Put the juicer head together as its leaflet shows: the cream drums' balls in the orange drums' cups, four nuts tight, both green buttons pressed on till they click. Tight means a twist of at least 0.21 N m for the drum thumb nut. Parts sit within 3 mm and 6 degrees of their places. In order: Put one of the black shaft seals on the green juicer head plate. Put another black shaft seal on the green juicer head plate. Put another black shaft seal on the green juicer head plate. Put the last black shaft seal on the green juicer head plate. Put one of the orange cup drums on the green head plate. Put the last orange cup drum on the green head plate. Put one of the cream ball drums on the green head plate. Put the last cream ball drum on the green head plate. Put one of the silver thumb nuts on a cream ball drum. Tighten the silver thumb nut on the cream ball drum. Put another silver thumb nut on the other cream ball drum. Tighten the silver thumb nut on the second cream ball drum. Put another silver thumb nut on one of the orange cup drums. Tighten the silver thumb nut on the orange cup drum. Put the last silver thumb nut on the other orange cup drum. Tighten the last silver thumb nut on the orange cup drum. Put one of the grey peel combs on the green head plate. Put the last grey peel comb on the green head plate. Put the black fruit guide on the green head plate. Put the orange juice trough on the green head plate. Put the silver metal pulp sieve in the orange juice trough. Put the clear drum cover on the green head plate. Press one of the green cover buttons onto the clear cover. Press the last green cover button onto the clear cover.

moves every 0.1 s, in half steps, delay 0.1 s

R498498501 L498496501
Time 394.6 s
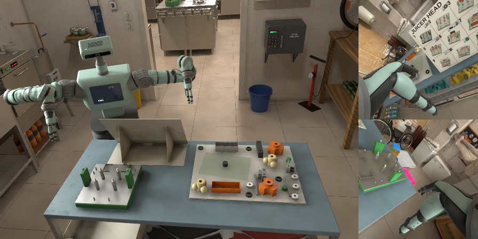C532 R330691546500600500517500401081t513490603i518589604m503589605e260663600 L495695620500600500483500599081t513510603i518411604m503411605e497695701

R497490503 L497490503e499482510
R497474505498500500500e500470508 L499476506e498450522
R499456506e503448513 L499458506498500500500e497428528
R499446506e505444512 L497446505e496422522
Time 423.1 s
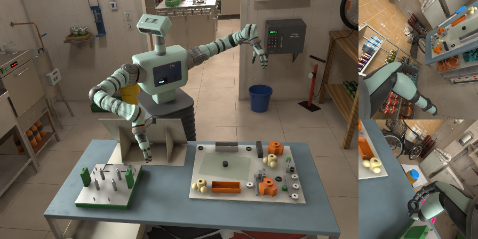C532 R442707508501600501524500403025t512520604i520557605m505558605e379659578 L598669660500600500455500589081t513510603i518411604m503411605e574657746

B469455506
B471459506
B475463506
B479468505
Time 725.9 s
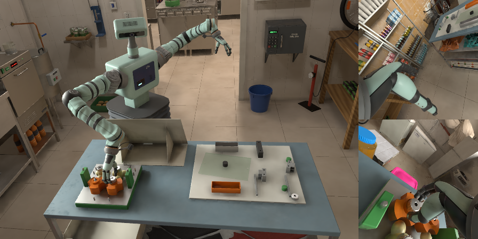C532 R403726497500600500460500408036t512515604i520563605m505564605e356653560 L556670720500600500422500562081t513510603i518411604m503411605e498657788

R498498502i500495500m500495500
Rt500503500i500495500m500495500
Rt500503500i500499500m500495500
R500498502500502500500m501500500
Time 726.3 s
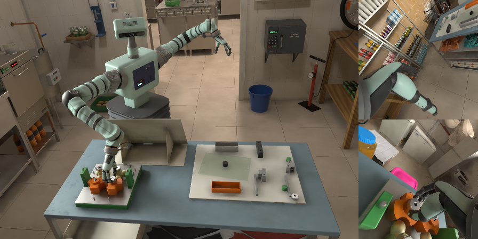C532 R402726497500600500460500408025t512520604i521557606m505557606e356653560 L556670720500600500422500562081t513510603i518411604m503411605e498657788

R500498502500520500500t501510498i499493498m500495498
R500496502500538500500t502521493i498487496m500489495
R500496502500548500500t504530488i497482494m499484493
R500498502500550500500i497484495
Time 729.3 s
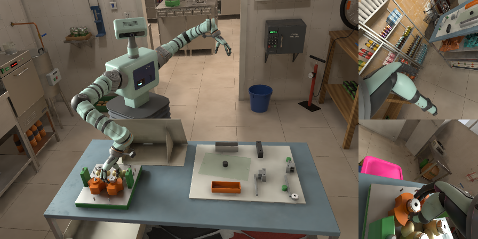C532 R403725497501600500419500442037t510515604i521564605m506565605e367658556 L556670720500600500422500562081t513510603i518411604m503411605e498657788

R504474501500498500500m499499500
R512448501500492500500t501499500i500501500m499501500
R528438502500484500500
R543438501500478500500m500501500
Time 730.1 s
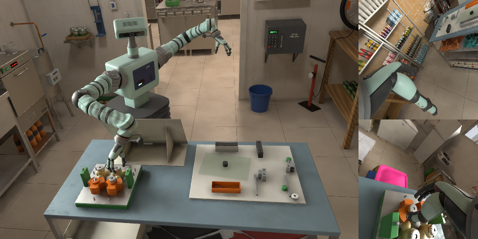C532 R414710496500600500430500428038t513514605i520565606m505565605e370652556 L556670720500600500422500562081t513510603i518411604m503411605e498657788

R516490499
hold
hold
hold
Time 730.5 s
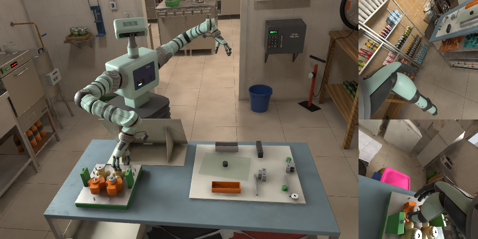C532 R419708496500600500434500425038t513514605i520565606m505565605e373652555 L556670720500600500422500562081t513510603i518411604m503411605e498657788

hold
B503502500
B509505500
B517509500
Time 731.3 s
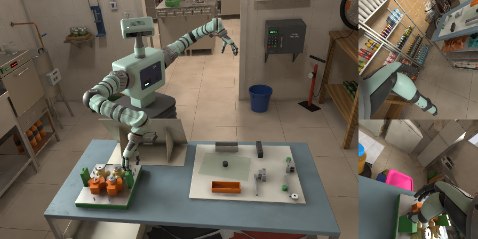C532 R432708494500600500434500425038t513514605i520565606m505565605e384652554 L569669717500600500422500562081t513510603i518411604m503411605e509657786

B546526499
B550528499
B553531500
B556532500
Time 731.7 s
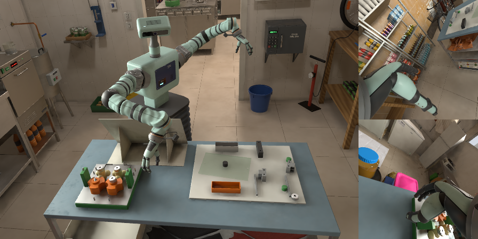C532 R452707491500600500434500425038t513514605i520565606m505565605e406652550 L590669714500600500422501562081t513510603i518411604m503411605e532657782

B559533499
B560535499
B561536499
B561535499
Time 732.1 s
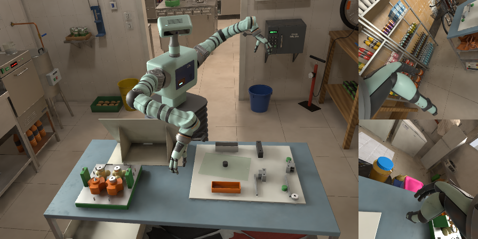C532 R485708486500600500434500425038t513514605i520565606m505565605e435652546 L623670709500600500422500562081t513510603i518411604m503411605e561657778

B560534499
R496496501 B559533499
B556532499
B553531500
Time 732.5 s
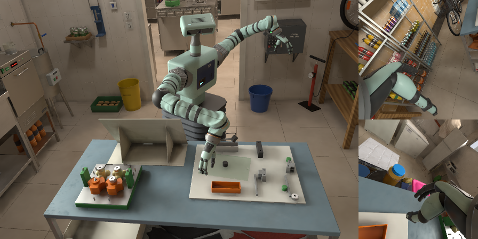C532 R514707481500600500433500425038t513514605i520565606m505565605e465652542 L654670704500600500422500563081t513510603i518411604m503411605e592657773

B549529500
B545526499
B540523499
B535520500
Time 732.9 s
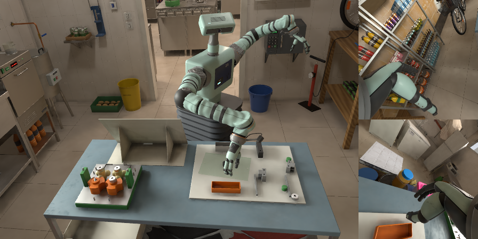C532 R536707478500600500433500425038t513514605i520565606m505565605e489652538 L675670701500600500422500563081t513510603i518411604m503411605e617657769

B529516500
B522512500
B515509500
B509505500
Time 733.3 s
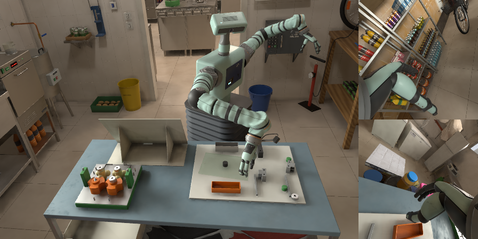C532 R552707475500600500433500425038t513514605i520565606m505565605e504652536 L691670698500600500422500563081t513510603i518411604m503411605e632657767

hold
hold
hold
hold
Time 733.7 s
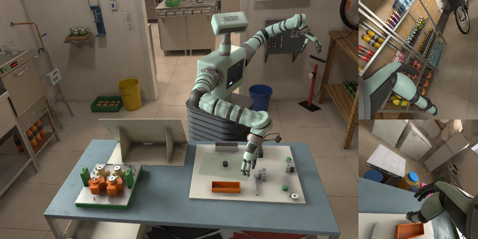C532 R552707475500600500433500425038t513514605i520565606m505565605e507652535 L692669698500600500422500563081t513510603i518411604m503411605e634658766

hold
hold
hold
hold
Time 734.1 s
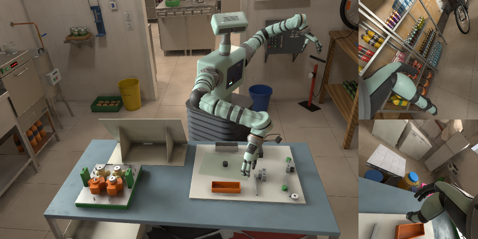C532 R553708475500600500433500425038t513514605i520565606m505565605e507652535 L692670697500600500422500563081t513510603i518411604m503411605e635657766

hold
E494500
E473500
E442500
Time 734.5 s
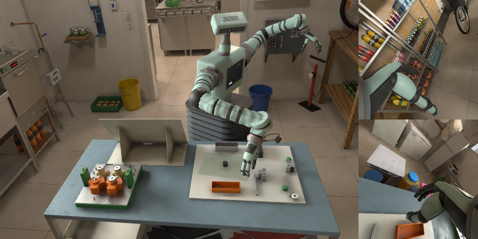C532 R552707475500600500433500425038t513514605i520565606m505565605e507652535 L692669698500600500422500563081t513510603i518411604m503411605e634657766

E414500
E400500
E408500
E435500
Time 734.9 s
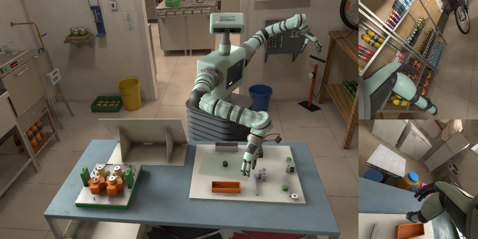C532 R553707475500600500433500425038t513514605i520565606m505565605e507652535 L692670697500600500422500563081t513510603i518411604m503411605e635657766

hold
hold
hold
hold
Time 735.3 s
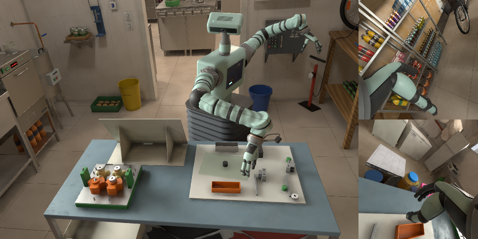C532 R553707475500600500433500425038t513514605i520565606m505565605e507652535 L692670698500600500422500563081t513510603i518411604m503411605e635657766

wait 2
R519506500500490500500
R542516500500482500500
R555522500500476500500
R563524497500472500500
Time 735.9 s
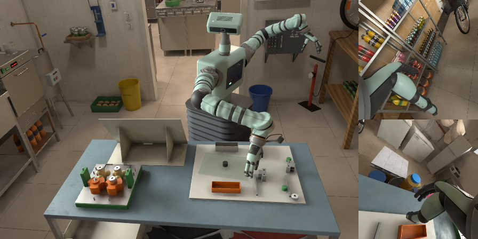C532 R557709475500600500439500421038t513514605i520565606m505565605e510653534 L692669698500600500422500563081t513510603i518411604m503411605e635657766

R571528496499468498500
R576532499499466498500
R578532498497464499500
R577530496497464499500
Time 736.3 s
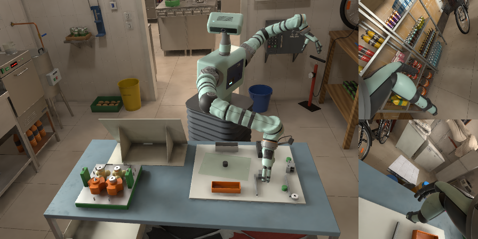C532 R571715474500600501456501410038t513514605i520565606m505565605e519658533 L692670697500600500422500563081t513510603i518411604m503411605e635657766

R573530498499466498500
R569530497499470498500
R561528498499472498500
R552526498497474499500
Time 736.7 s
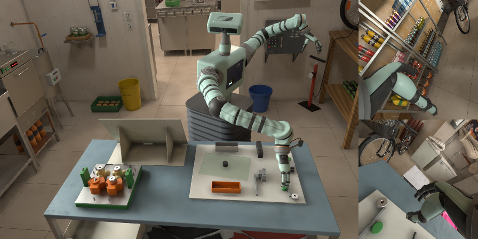C532 R588723473500600501480501402038t513514605i520565606m505565605e529665533 L692670698500600500422500563081t513510603i518411604m503411605e634657766

R542522500497480499500
R532520499499484498500
R521518499499488498500
R513514500500492500500
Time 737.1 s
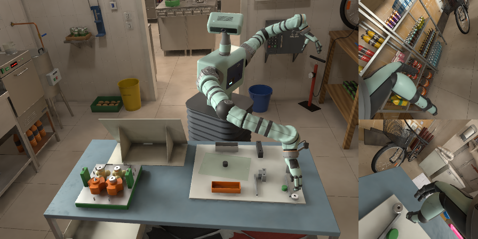C532 R600729473500600500499500400038t513514605i520565606m505565605e537669534 L692670698500600500422500563081t513510603i518411604m503411605e634657766

R504510501500496500500
R501506502
hold
hold
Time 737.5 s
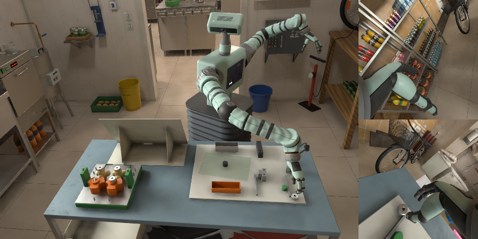C532 R602732473500600500502501400038t513514605i520565606m505565605e539672535 L692670698500600500422500563081t513510603i518411604m503411605e634657766

hold
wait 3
R498518501
R498538501
R498546501
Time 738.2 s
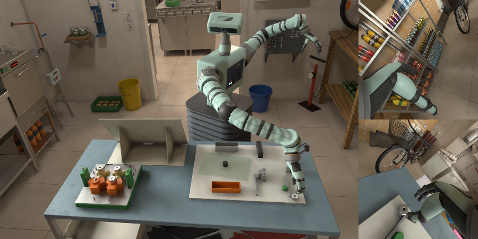C532 R602734473500600500502500400038t513514605i520565606m505565605e539673535 L692670698500600500422500563081t513510603i518411604m503411605e634657766

R496548501497498499500
R496538501
R498524501500500500500
R498510501
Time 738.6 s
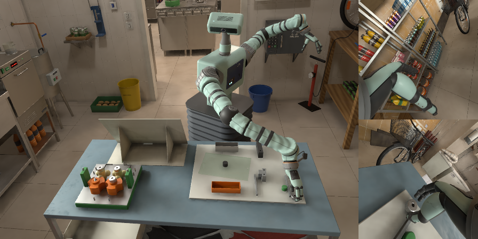C532 R602743473500600500503500400038t513514605i520565606m505565605e541678537 L692670698500600500422500563081t513510603i518411604m503411605e634657766

hold
R496498501
Rt500503500i500496500m500497500
Rt500505500i500494500m500495500
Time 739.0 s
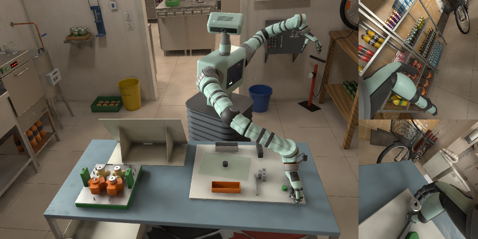C532 R602746473500600500503500400038t513514605i520565606m505565605e542679537 L692670698500600500422500563081t513510603i518411604m503411605e634657766

Rt500505500i500494500m500495500
Rt500505500i500494500m500495500
Rt500505500i500494500m500495500
Ri500494500m500495500
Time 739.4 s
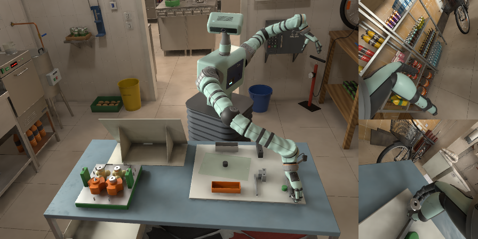C532 R601746473500600500503500400028t513519605i520559606m505560605e542679537 L692670698500600500422500563081t513510603i518411604m503411605e634657766

Rt500500499i499499500m500495500
Rt500502499i499497499m500499499
Rt500507499i499495499m500499499
R498492501t501512498i499493498m500497498
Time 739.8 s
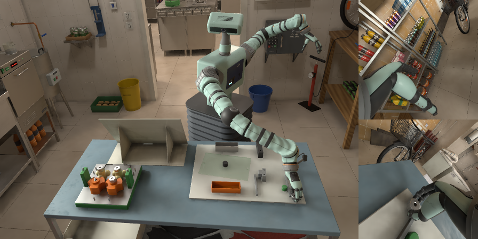C532 R602746473500600500503500400025t513519604i520557606m505556606e542679537 L692670698500600500422500563081t513510603i518411604m503411605e634657766

R498484501t501513497i499492498m500496498
R499478503m500495499
R497476503
R496474501
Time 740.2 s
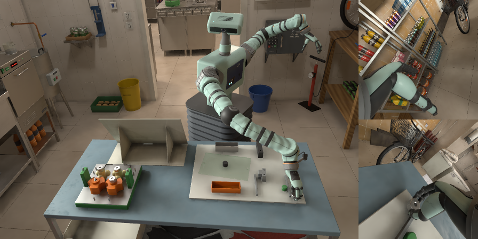C532 R602744473500600500503500400022t512521604i520556606m505556605e541678537 L692670698500600500422500563081t513510603i518411604m503411605e634657766

R498474501
R498482501
hold
hold
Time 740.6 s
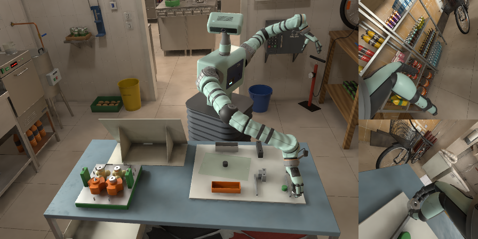C532 R602739473500600500503500400022t512521604i520556606m505556605e540675536 L692670698500600500422500563081t513510603i518411604m503411605e634657766

hold
R479482501
R456466501
R433456502
R418452501500502500500
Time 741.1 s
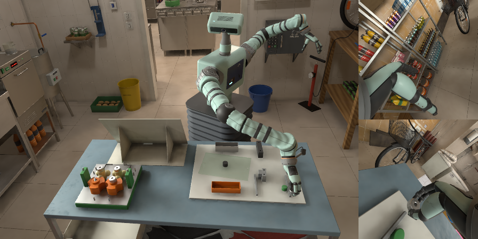C532 R597736473500600500503500400022t512521604i520556606m505556605e534673534 L693670698500600500422500563081t513510603i518411604m503411605e634657766

R407452501e409468496
R403452502
R403450502502502499500
R403450502
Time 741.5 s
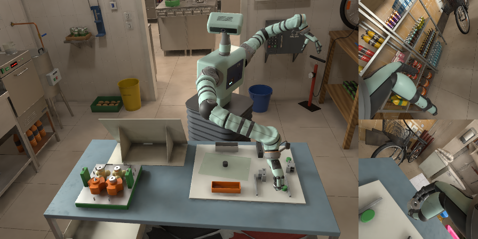C532 R578726473500600499502499400022t512521604i520556606m505556605e514665533 L692670698500600500422500563081t513510603i518411604m503411605e634657766

R403450502
R403450502503502501500
R408452503
R413454501
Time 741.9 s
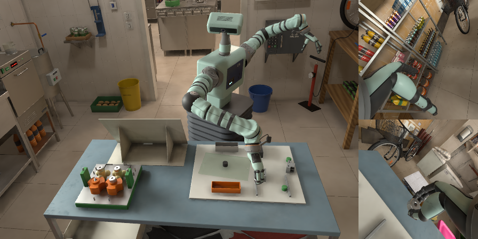C532 R558716473500600500501500400022t512521604i520556606m505556605e497655537 L692670697500600500422500563081t513510603i518411604m503411605e635657766

R424460501
R439468502500502500500
R454474501
R467482503
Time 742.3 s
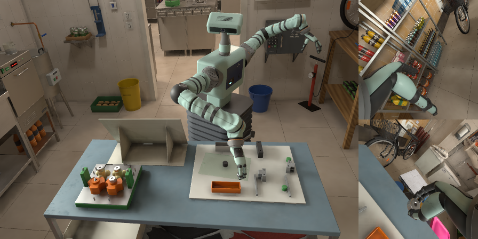C532 R541708473500600500500500400022t512521604i520556606m505556605e486648544 L692669698500600500422500563081t513510603i518411604m503411605e635657766

R482488502
hold
hold
hold
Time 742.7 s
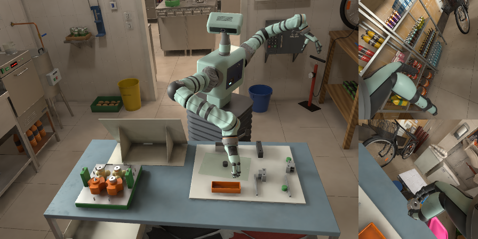C532 R537706473500600500500500400022t512521604i520556606m505556605e483646546 L692670697500600500422500563081t513510603i518411604m503411605e635657766

hold
hold
hold
R499496503t502511498m499495498
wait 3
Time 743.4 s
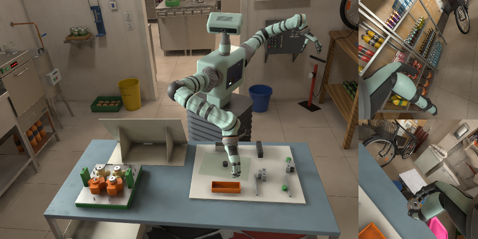C532 R537706473500600500500500400022t513521605i520556606m505555605e483646546 L692670697500600500422500563081t513510603i518411604m503411605e635657766

B494497499
B484492497
B474486496
B464481494
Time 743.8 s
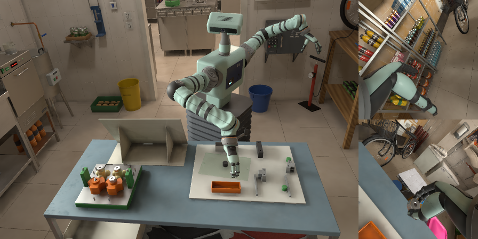C532 R535706473499600500499500400022t513521605i520556606m504555605e479646547 L691671697499600500422500563081t513510603i518411604m503411605e631657766

B455477493
B449473492
B446471491
B444471491
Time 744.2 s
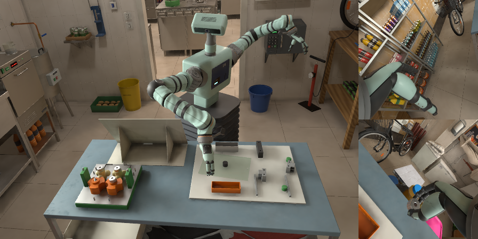C532 R508706479500600500497500400022t513521605i520556606m504555605e456645553 L668669699500600500424500565081t513510603i518411604m503411605e613658769

B445471491
B447473491
B453476492
B461479494
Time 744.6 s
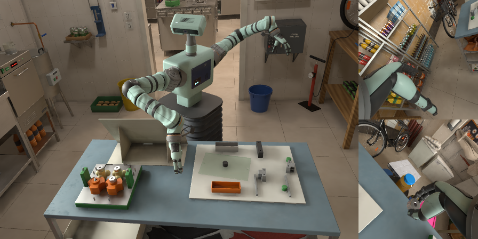C532 R476706485500600500494500400022t513521605i520556606m504555605e427646560 L643669701500600500426500567081t513510603i518411604m503411605e589657772

B470484495
B480490497
B491495499
B494496499
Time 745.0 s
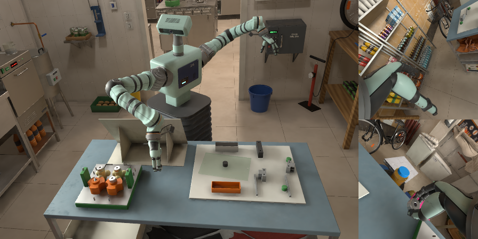C532 R458706489501600500493500400022t513521605i520556606m504555605e410646565 L628669703501600500427501568081t513510603i518411604m503411605e576657775

B488491498
B478483496
B469476495
Rt500512497m501496498 B461471494
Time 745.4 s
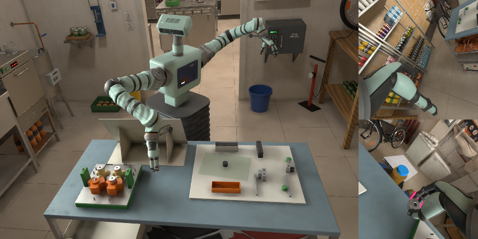C532 R456706489499600500492500400022t513521605i520556606m504555605e402646567 L627671702499600500427499568081t513510603i518411604m503411605e569657775

B455466493
B452463492
B450462491
B451463492
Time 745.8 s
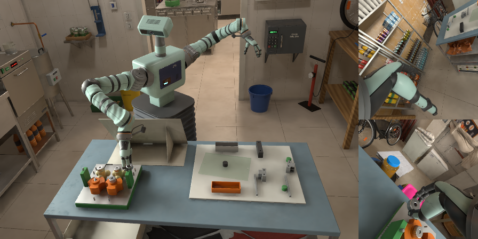C532 R422706494500600500490500401022t512521605i520556606m506556605e375646571 L597669702500600500429501570081t513510603i518411604m503411605e547657776

B453465492
B457468493
B464472494
B471478495
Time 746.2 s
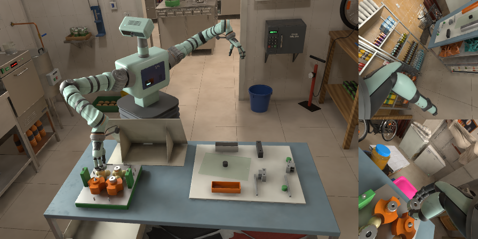C532 R392706497500600500488500401022t512521605i520556606m506556605e348646576 L573669702500600500430500572081t513510603i518411604m503411605e525657776

Rt503512497 B480485497
B491493499
hold
hold
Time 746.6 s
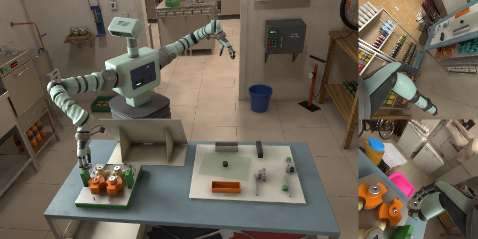C532 R378706500501600500487500401022t513521605i520556606m506556605e335646578 L560669702501600499431501572081t513510603i518411604m503411605e514657777

hold
hold
hold
hold
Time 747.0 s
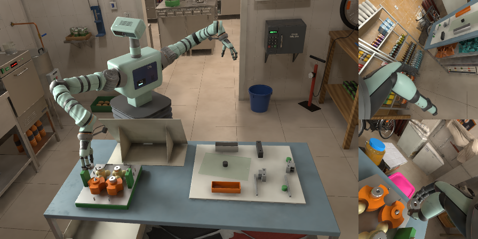C532 R381706499500600500487500401022t513521605i520556606m506555605e335646578 L563670702500600500431500572081t513510603i518411604m503411605e514657777

hold
hold
hold
hold
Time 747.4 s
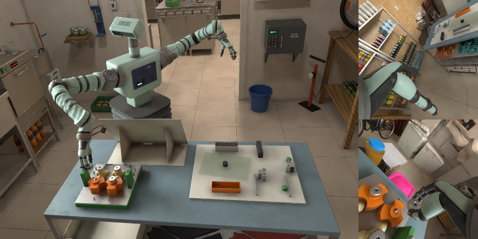C532 R380706499500600500487500401022t513521605i520556606m506555605e335646578 L562669702500600500431500572081t513510603i518411604m503411605e514657777

E512500
E538500
E572500
E600500
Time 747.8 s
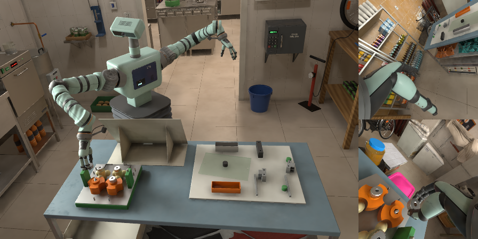C532 R380706499500600500487500401022t513521605i520556606m506555605e335646578 L562669702500600500431500572081t513510603i518411604m503411605e514657777

E614500
E610500
E588500
E553500
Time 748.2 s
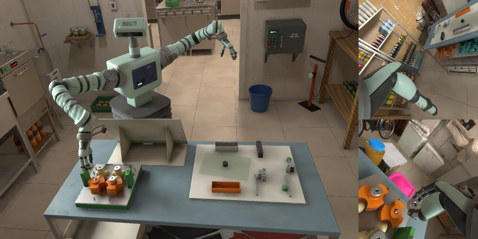C532 R380706499500600500487500401022t513521605i520556606m506555605e336646578 L562670702500600500431500572081t513510603i518411604m503411605e514657777

hold
hold
hold
hold
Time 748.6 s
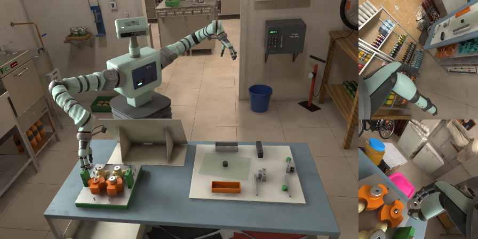C532 R380706499500600500487500401022t513521605i520556606m506555605e335646578 L562670702500600500431500572081t513510603i518411604m503411605e514657777

hold
hold
R502516502
R503538503
R505546503
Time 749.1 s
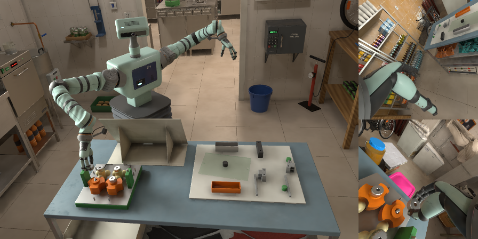C532 R380709499500600500487500401022t513521605i520556606m506555605e336646578 L562670702500600500431500572081t513510603i518411604m503411605e514657777

R505544503
R502536502
R500526502
R500514502
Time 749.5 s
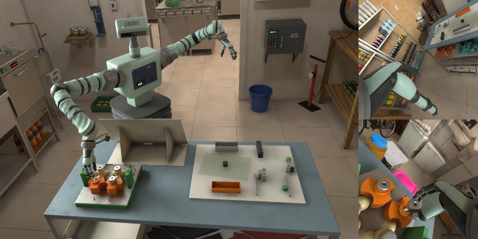C532 R381719499500600500486500401022t513521605i520556606m506555605e337650576 L562670702500600500431500572081t513510603i518411604m503411605e514657777

R500504502
R500500502t501512497m499496499
hold
hold
